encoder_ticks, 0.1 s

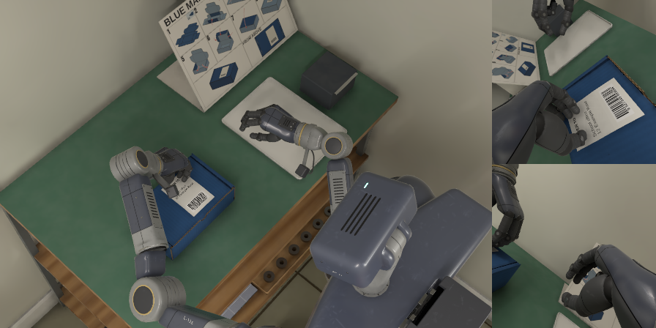R joints -16 15 50 113 49 -67 -49, 537 -266 136, 68 19 -71, 69 18 70, 21, tips 15 29 125, 24 64 125, 6 65 126, -10 40 66, -21 39 60. L joints 0 73 -50 42 79 -82 -58, 592 -50 85, 0 1 -100, 0 100 1, 27, tips 15 -26 124, 21 -68 125, 4 -68 125, -12 -70 122, -27 -72 109. Torso joints 498. Base. Camera -93 506 1604, 33 -40 -85, -75 -66 2
1867,2222,2619,3338,2607,1286,1487,21,15,29,125,24,64,125,6,65,126,-10,40,66,-21,39,60,2051,2882,1484,2528,2949,1117,1390,27,15,-26,124,21,-68,125,4,-68,125,-12,-70,122,-27,-72,109,498,0,0,2048

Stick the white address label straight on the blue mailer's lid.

1867,2221,2620,3341,2609,1286,1488,21,15,29,125,24,64,125,6,65,126,-10,40,66,-21,39,59,2075,2866,1484,2601,2943,1105,1433,26,15,-26,124,21,-68,125,4,-69,125,-12,-70,122,-27,-72,109,498,0,0,2048
